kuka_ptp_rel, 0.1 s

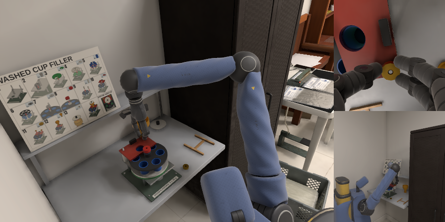R joints 151 19 -118 97 -82 55 164, 655 -58 172, 0 0 -100, 99 -13 0, 18, tips 0 -22 176, 15 16 177, -15 20 178. Torso joints 227. Base. Camera -143 290 838, 71 -45 -54, -58 -81 -10

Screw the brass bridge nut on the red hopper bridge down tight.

PTP_REL {A1 0.74, A2 -0.41, A3 -1.01, A4 -0.28, A5 0.59, A6 0.78, A7 -6.06}
GRIP(21.6)
SET_thumb({thumb_x 0.0, thumb_y -1.7, thumb_z 0.1})
SET_index({index_x 0.0, index_y 1.5, index_z 0.1})
SET_middle({middle_x 0.0, middle_y 1.3, middle_z 0.0})
